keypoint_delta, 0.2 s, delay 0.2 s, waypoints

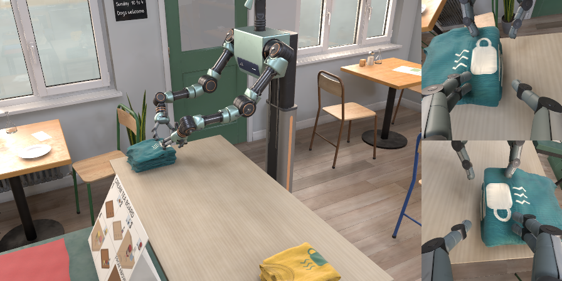R -297 936 2006, 13 75 -65, -88 -22 -43, 70, tips 0 -44 145, 12 43 147, -12 43 147. L -242 937 1893, -43 75 50, 88 22 43, 70, tips 0 44 146, 12 -43 147, -12 -43 147. Base. Camera 1035, -2 43 90, 100 4 0

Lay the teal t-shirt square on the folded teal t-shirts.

R490460510513503506487497494t500492500i500509500m500509500 L501461490511502506485494494t500509500i500491500m500492500 B500500500
